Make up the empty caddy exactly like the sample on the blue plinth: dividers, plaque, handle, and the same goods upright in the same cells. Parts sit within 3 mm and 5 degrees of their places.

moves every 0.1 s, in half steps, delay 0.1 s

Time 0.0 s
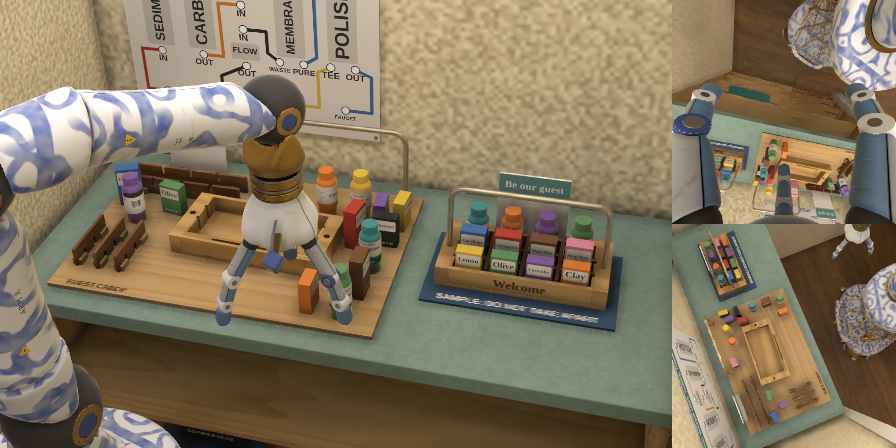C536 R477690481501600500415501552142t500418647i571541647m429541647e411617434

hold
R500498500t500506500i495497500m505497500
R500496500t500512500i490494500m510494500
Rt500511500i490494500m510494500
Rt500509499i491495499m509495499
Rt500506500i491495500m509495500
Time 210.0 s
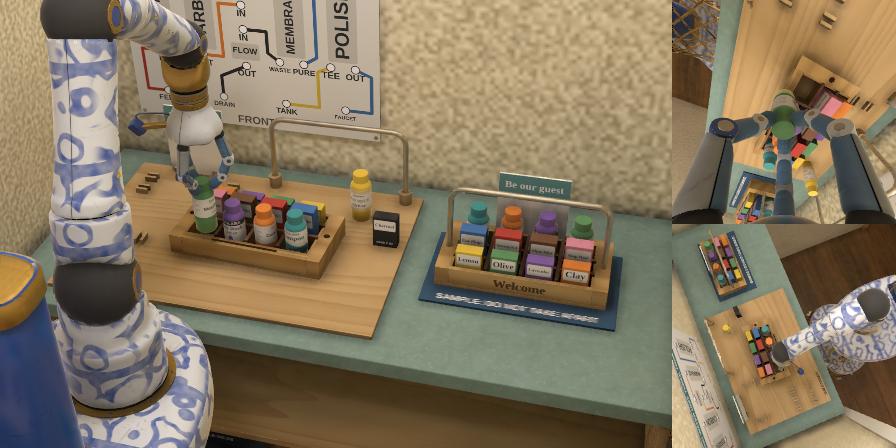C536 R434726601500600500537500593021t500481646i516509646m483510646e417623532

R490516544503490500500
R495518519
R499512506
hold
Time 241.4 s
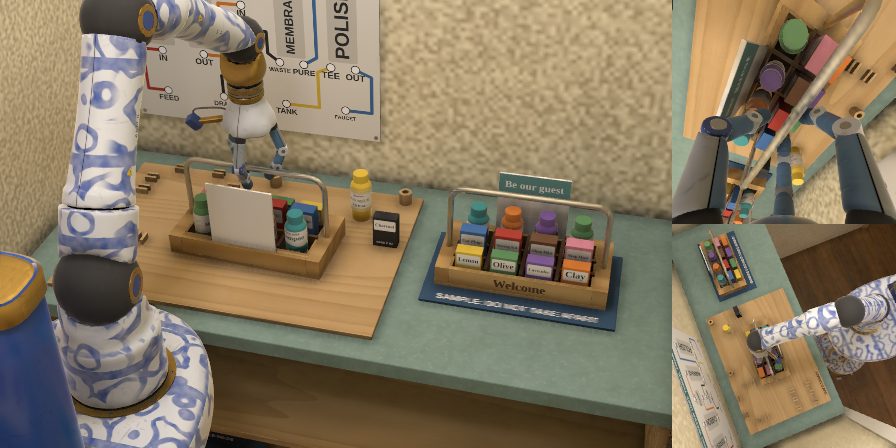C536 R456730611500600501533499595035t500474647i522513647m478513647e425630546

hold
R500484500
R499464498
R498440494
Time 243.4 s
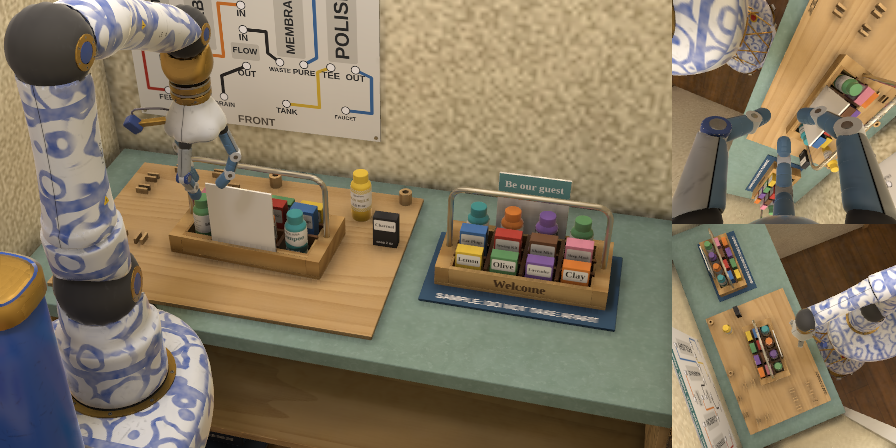C536 R441708571500600501533499595036t500474647i522513646m477513647e417617499

hold
hold
hold
hold
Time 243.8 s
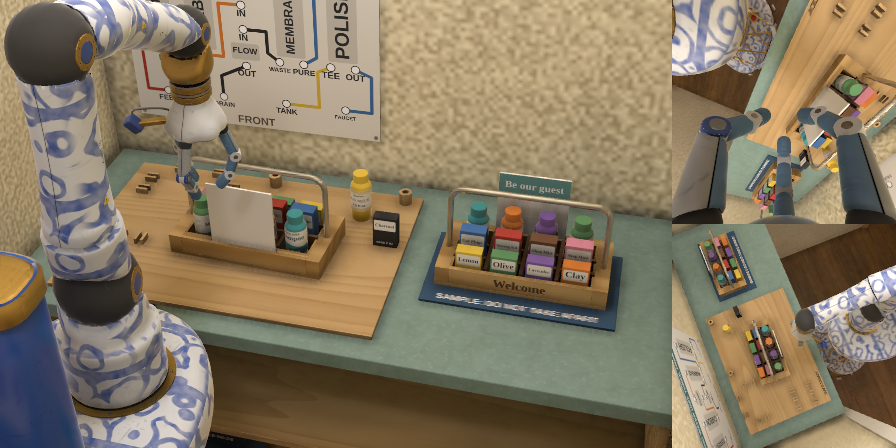C536 R441708571500600501533499595036t500474647i522513646m477513647e417617499

hold
hold
hold
hold
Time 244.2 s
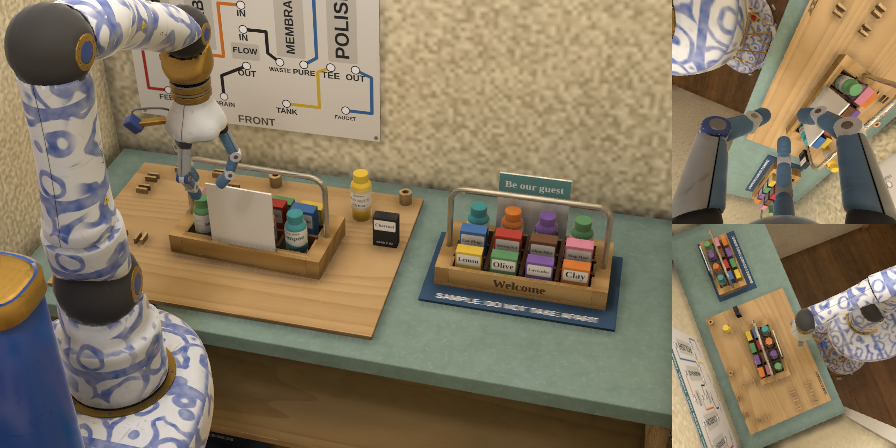C536 R441708571500600501533499595036t500474647i522513646m477513647e417617499

done
